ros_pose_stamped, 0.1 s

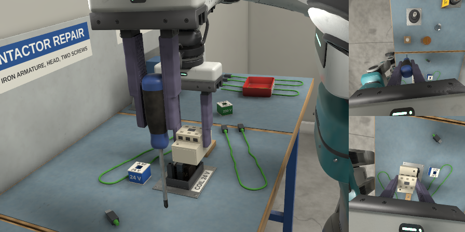R 392 49 117, 0 0 -100, 99 -17 0, 56. L 368 318 287, 0 0 -100, 100 -5 0, 29. Base. Camera 218 734 478, 27 -88 -40, -96 -26 -7
right_pose: {position: {x: 0.3922, y: 0.0490, z: 0.1169}, orientation: {x: -0.765, y: -0.644, z: 0.000, w: 0.001}}
right_gripper: {position: 0.0558}
left_pose: {position: {x: 0.3683, y: 0.3177, z: 0.2872}, orientation: {x: 0.725, y: 0.689, z: 0.002, w: 0.002}}
left_gripper: {position: 0.0289}
base: {forward: 0.0000, left: 0.0000, turn_left: 0.000}

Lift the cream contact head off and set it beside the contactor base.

right_pose: {position: {x: 0.3447, y: 0.0813, z: 0.1158}, orientation: {x: -0.765, y: -0.644, z: 0.001, w: 0.001}}
right_gripper: {position: 0.0457}
left_pose: {position: {x: 0.3681, y: 0.3179, z: 0.2876}, orientation: {x: 0.725, y: 0.689, z: 0.002, w: 0.002}}
left_gripper: {position: 0.0000}
